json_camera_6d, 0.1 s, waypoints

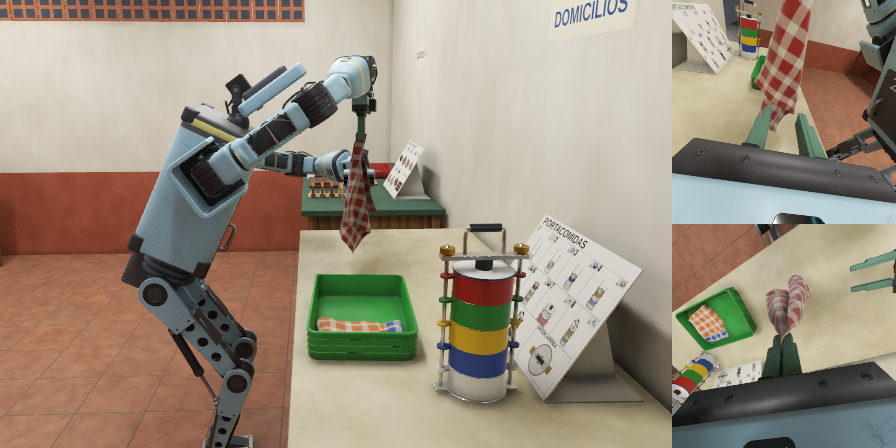R 78 -270 1643, -1 99 11, 18 -11 98, 2. L 75 -121 1846, -10 49 -87, -99 -1 11, 34. Base. Camera 580, 0 -97 -25
{"right": {"position": [0.078, -0.270, 1.643], "rotation": [-0.984, -0.027, 0.173, 0.175, -0.111, 0.978], "gripper": 0.002}, "left": {"position": [0.075, -0.121, 1.846], "rotation": [-0.046, -0.873, -0.486, -0.994, -0.007, 0.108], "gripper": 0.034}, "base": [0.000, 0.000, 0.000]}

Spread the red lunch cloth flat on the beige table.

{"right": {"position": [0.078, -0.270, 1.643], "rotation": [-1.000, -0.013, 0.026, 0.027, -0.118, 0.993], "gripper": 0.000}, "left": {"position": [0.078, -0.119, 1.842], "rotation": [-0.059, -0.869, -0.491, -0.987, -0.023, 0.159], "gripper": 0.034}, "base": [0.000, 0.000, 0.000]}
